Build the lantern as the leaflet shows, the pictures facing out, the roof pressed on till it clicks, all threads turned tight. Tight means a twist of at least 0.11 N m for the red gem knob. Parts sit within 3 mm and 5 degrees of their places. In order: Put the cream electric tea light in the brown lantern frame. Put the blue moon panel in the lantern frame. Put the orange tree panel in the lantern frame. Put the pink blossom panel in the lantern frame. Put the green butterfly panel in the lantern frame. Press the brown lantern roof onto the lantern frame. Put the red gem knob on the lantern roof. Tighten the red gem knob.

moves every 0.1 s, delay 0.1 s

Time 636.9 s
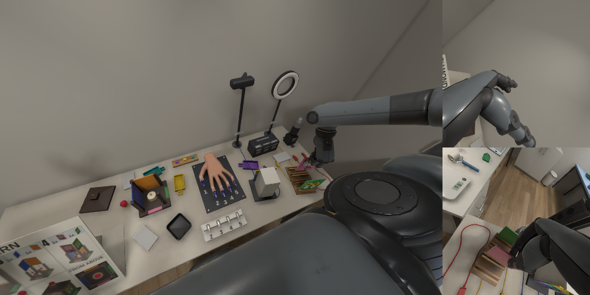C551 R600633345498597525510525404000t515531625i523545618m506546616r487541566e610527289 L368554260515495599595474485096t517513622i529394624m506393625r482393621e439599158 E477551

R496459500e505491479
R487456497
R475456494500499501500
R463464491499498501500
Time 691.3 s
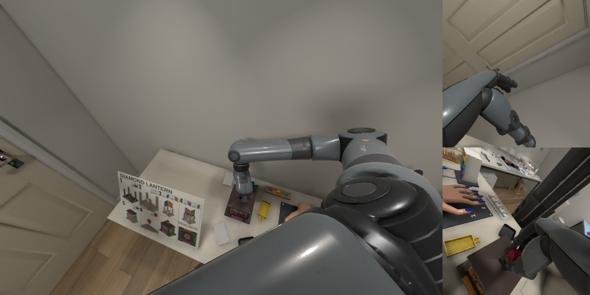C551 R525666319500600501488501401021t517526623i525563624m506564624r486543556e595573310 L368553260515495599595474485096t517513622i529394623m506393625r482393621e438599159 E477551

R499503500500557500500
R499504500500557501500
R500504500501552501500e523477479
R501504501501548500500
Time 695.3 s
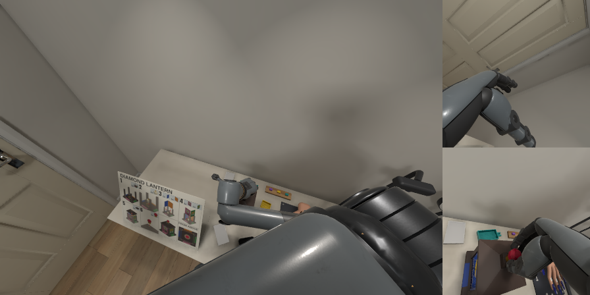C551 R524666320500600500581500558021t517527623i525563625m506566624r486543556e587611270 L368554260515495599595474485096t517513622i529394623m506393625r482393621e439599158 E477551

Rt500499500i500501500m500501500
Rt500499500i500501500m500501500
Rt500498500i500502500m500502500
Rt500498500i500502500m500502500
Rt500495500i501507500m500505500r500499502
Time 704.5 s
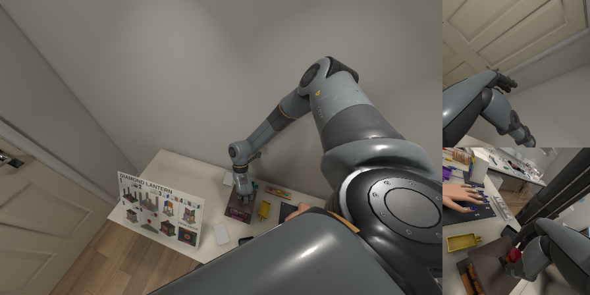C551 R525666319500600500521500402036t517520623i526573624m506573624r487540566e559544333 L368553260515495599595474485096t517513622i529394623m506393625r482393621e438599158 E477551

R500497500500491500500
hold
hold
hold
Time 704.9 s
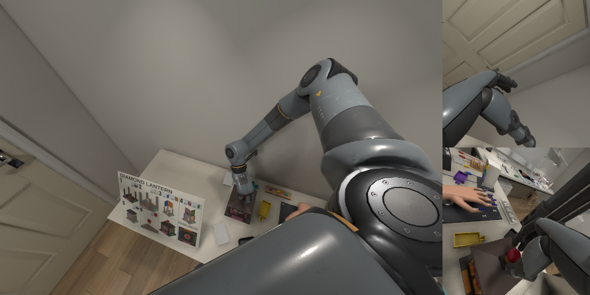C551 R525666319500600500531500405036t517520623i526573624m506573624r487540566e559545333 L368553260515495599595474485096t517513622i529394623m506393625r482393621e438599158 E477551

Rt500501500m500499500
Rt500505500i500496500m500495500
hold
Rt500504500i500496500m500495500
Rt500499500i500496500m500495500
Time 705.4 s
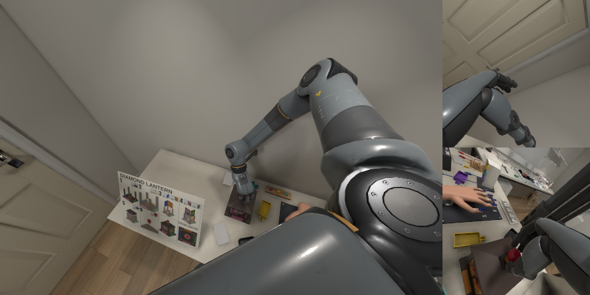C551 R525666319500600500531500405028t517524623i526569624m506568625r487540566e559545333 L368553260515495599595474485096t517513622i529394623m506393625r482393621e438599158 E477551

Ri500496500m500495500
Ri500496500m500499500
Ri500496500m500501500
Ri500496500
Rt500501500i500501500m500499500
Rt501507499i500498499m500495499r500500499
Rt501510498i500496499m500494498r500500497
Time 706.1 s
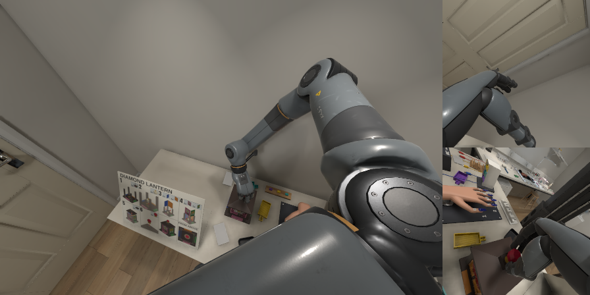C551 R526666319500600500531500405024t517524623i525565624m506565625r487540566e559545333 L368553260515495599595474485096t517513622i529394623m506393625r482393621e438599158 E477551

Rt501511498i500495499m500494498
R500501500500506500500t501512497i500494498m500494497r500500497e510506498
R500503499500515500500t501513497i500494498m500493497r500500497e523511494
R499504498500529500500t501514497i500494498m500493497e540518488
R500504498500543500500t501516496i499493498m500492497r500500497e549516482
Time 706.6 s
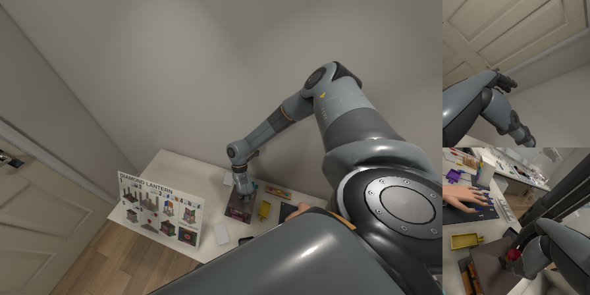C551 R526666319500600500516500401022t517525623i525564624m506564624r487540562e569549331 L368554260515495599595474485096t517513622i529394623m506393625r482393621e439599158 E477551

R499504498500551501500t501518495i499492498m500492497
R499504498500552501500t501519495m500491497r500501497
R498504498500553500500
R498504498500554500500r500501498
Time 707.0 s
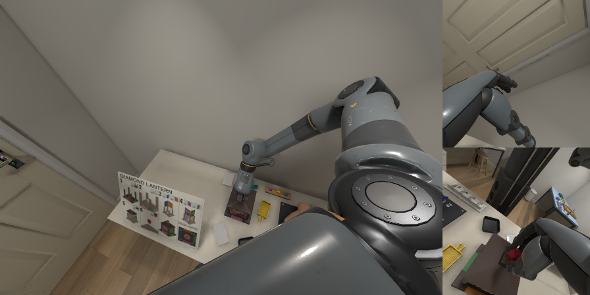C551 R524667319500600500446500416022t517525623i525563624m506564624r487541559e587551321 L368554260515495599595474485096t517513622i529394623m506393625r482393621e439599159 E477551

R497504499500553501500t502520495m500492497r500501499
R496504500500553501500 L499500500
R497503500500546500500 L499500500
R498504500500536500500
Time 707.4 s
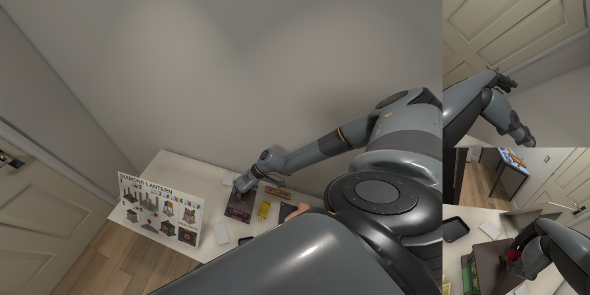C551 R523667319500600500402500478022t516524623i525562624m506563624r487542557e600552309 L368554260515495599595474485096t517513622i529394623m506393625r482393621e438599159 E477551

R498504500500529500500
R498504500500528500500
R498504500500530500500
R498504500501533500500 L500500502
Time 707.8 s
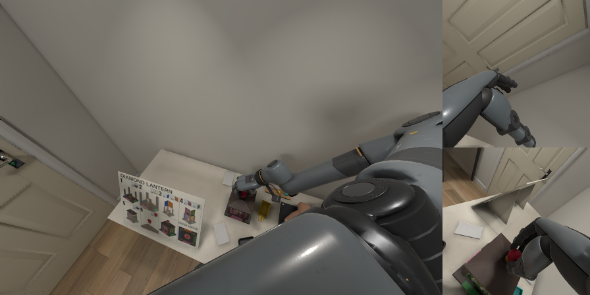C551 R524667319501600500403501523022t516524623i525562624m506563624r487542557e610559297 L368554260515495599595474485096t517513622i529394623m506393625r482393621e439599159 E477551

R498504500501535500500
R498503501501541501500
R498503502501548501500
R498503502501553501500e496547471
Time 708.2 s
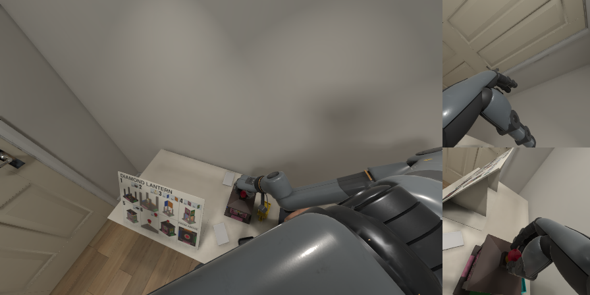C551 R523667320500600500430500571022t516524623i525562624m506563624r487542557e613571284 L368554260515495599595474485096t517513622i529394623m506393625r482393621e438599159 E477551

R499503502501554500500
R500503502500553500500
R500503502500553500500e470557474
R500503502501544499500
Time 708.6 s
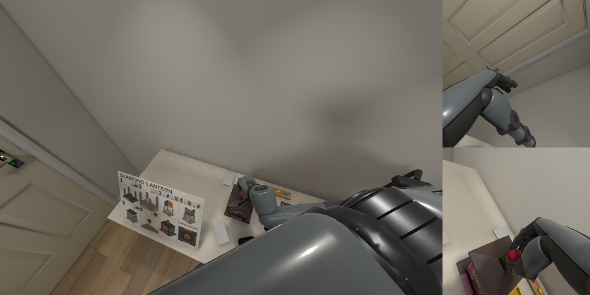C551 R524666320499600499500501600022t515525623i525562624m506564624r487542557e606593273 L368553260515495599595474485096t517513622i529394623m506393625r482393621e438599159 E477551

R500503501501532499500
R500503501500517500500t505520494r500501499
hold
hold
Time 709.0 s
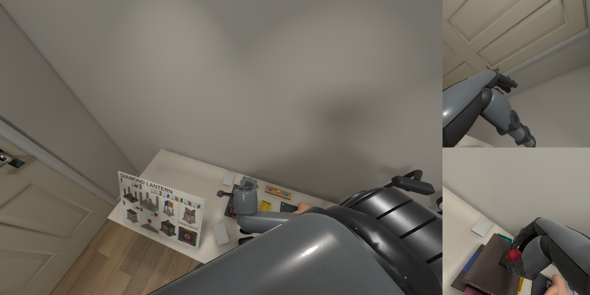C551 R524667321500600500538501592022t516525623i525563624m506564624r486543557e599602269 L368554260515495599595474485096t517513622i529394623m506393625r482393621e439599159 E477551

R499503501
hold
Re495507490
Re490514474
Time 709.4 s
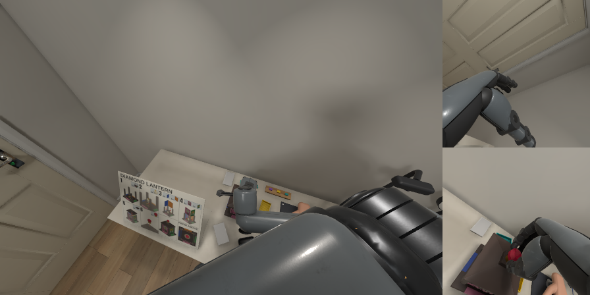C551 R524667321500600500538500592022t517525623i525563624m506564624r486543556e598603267 L368554260515495599595474485096t517513622i529394623m506393625r482393621e438599159 E477551

Re485517463 L500500501
R498503501e481516460
Re478514460
Re475513461
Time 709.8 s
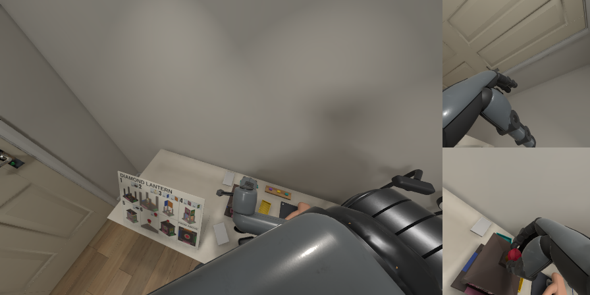C551 R524667321500600500539500592021t517525623i525563624m506564624r486543556e591609251 L368553260515495599595474485096t517513622i529394623m506393625r482393621e438599159 E477551

Re472511462
Re475508469
R499503500
hold
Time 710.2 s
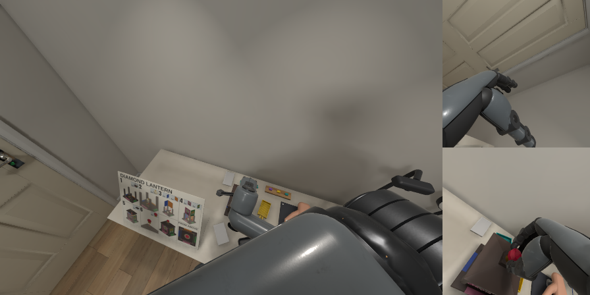C551 R524667321500600500539500592021t517525623i525563624m506564624r486543556e583612239 L368553260515495599595474485096t517513622i529394623m506393625r482393621e439599159 E477551

R499503501
hold
Rt502518496m500492498
Rt501509498i500496499m500496499
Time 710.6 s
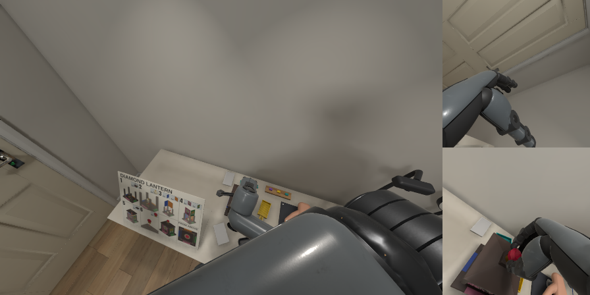C551 R524666321500600500539500592022t517525623i525563624m506564624r486543556e583612239 L368553260515495599595474485096t517513622i529394623m506393625r482393621e438599159 E477551

Rt500499500i500501500m500499500
Rm500501500
Rt500499500i500502500m500502500
Rt500499500i500502500m500503500
Rt500497500i500503500m500503500
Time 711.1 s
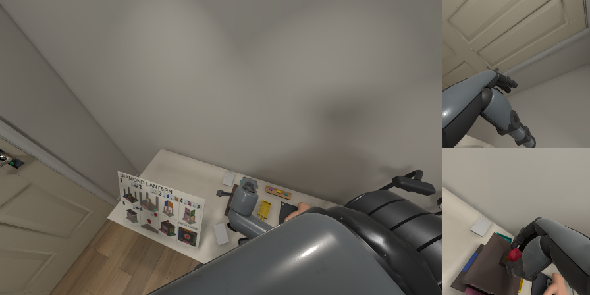C551 R524667320500600500539500592026t517523623i525565624m506566624r486543556e583612238 L368553260515495599595474485096t517513622i529394623m506393625r482393621e439599158 E477551

Rt500495500i501507500m500506500r500498504
Rt500497500r500499505
Rt500500501m500504500r500499505
Rr500499506
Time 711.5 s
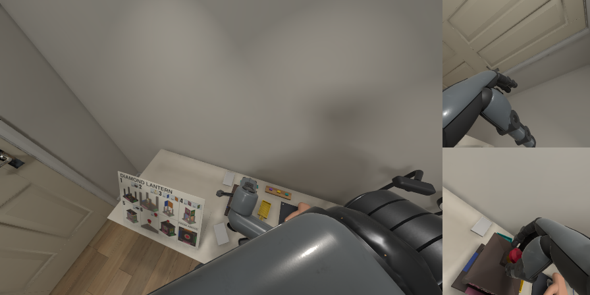C551 R524667320500600500539500592036t517519623i526572624m506572624r487542560e583612238 L368553260515495599595474485096t517513622i529394623m506393625r482393621e439599158 E477551

R499499499500495500500r500499505
R497499498500487500500r500499504
R497498498500473500500i500501500
R498498498500458500500
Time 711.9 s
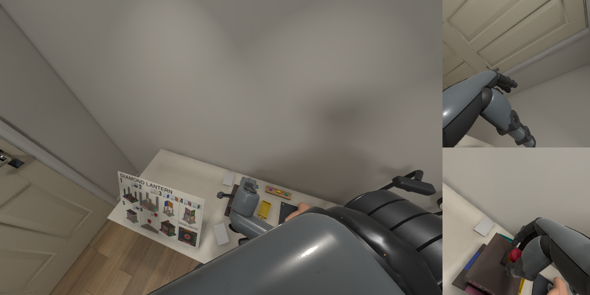C551 R523667320500600500526500597036t517520624i526572624m506573624r487540566e590608240 L368553260515495599595474485096t517513622i529394623m506393625r482393621e439599158 E477551

R499498498499449500500e556458534
R500499498499446500500
R500499498499445501500e545443558
R500500498499445501500
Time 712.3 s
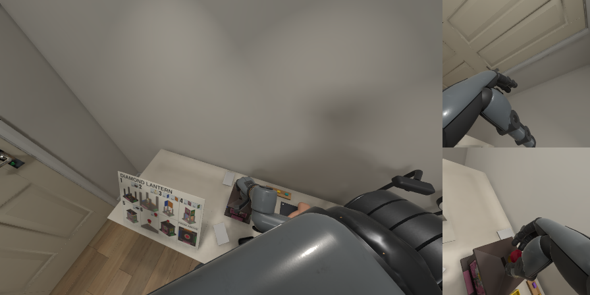C551 R522666319501600500453500588036t517520624i526573624m506573624r487540566e611589259 L368553260515495599595474485096t517513622i529394623m506393625r482393621e438599159 E477551

R500499499499449501500
R502499500499456501500
R503499500499460500500e493455557
R503499501499466500500e489464546
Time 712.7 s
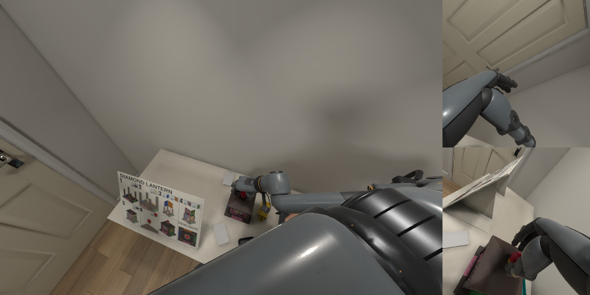C551 R523666318501600500407501536036t517520624i526573624m506573624r487540566e614567285 L368553260515495599595474485096t517513622i529394623m506393625r482393621e439599158 E477551

R502499501499472501500
R502499501500475500500e484475535
R502499501500476500500
R501500499499473499500e484487526
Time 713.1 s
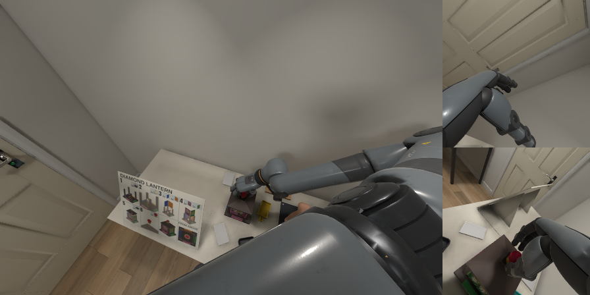C551 R523667318500600501400500494036t517520624i526573624m506573624r487540566e607556301 L368554260515495599595474485096t517513622i529394623m506393625r482393621e439599158 E477551

R501500500499470499500
R500499498498467500500
R500498499499464500500
R501499500499456500500
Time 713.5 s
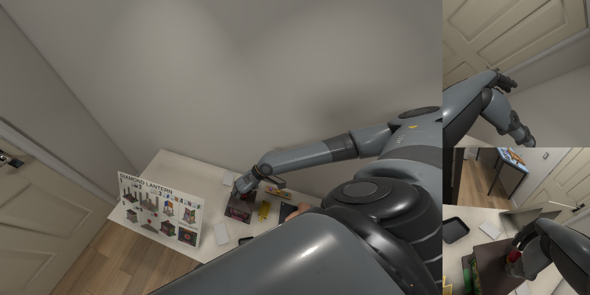C551 R524666318500600501412501452036t517520624i526573624m506573624r487540566e602557307 L368554260515495599595474485096t517513622i529394623m506393625r482393621e439599158 E477551

R501499501499449500500
R501499502499447500500
R501500502499446499500
R500500502499445499500e467515522
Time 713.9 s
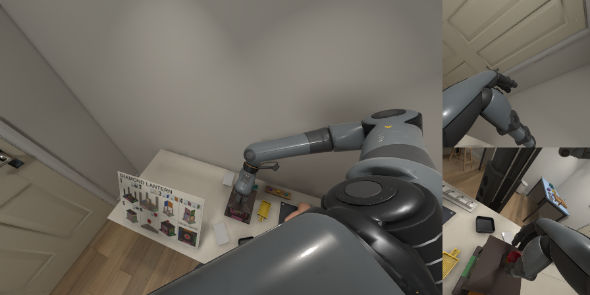C551 R525666318499600501467500406036t517520624i526573624m506573624r487540566e592565315 L368553260515495599595474485096t517513622i529394623m506393625r482393621e438599158 E477551

R500500503500445499500
R500499503500445499500
R500499503500445499500e471506515
R499499503500445499500
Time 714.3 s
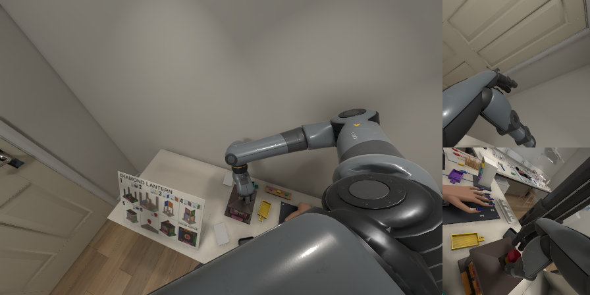C551 R525666319499600500545500411036t517520624i526573624m506573624r487540566e580568322 L368553260515495599595474485096t517513622i529394623m506393625r482393621e439599158 E477551

R498500503501445499500e474498513
R497500503501445499500
R497499502501449500500
R498499501500461500500
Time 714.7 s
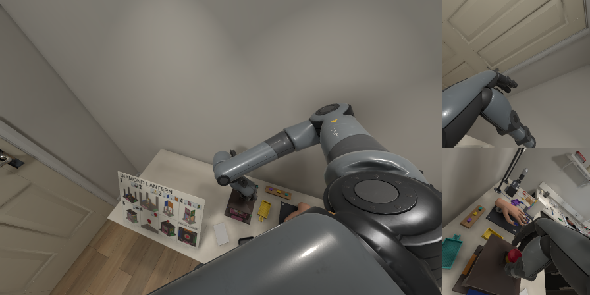C551 R525666320500600500596500471036t517520624i526573624m506573624r487540566e572568326 L368554260515495599595474485096t517513622i529394623m506393625r482393621e439599158 E477551

R499500500500475500500
R500500500501488500500
hold
hold
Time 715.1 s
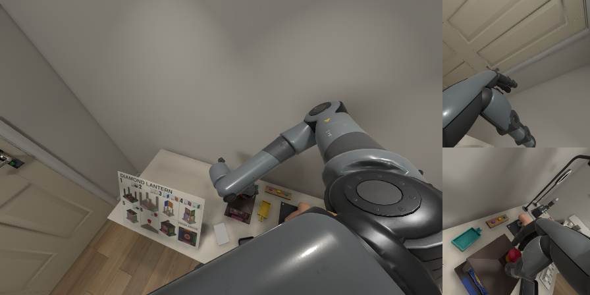C551 R524666320499600500600501503036t517520624i526573624m506573624r487540566e570567327 L368553260515495599595474485096t517513622i529394623m506393625r482393621e438599158 E477551

hold
R501500499
R501501498
hold
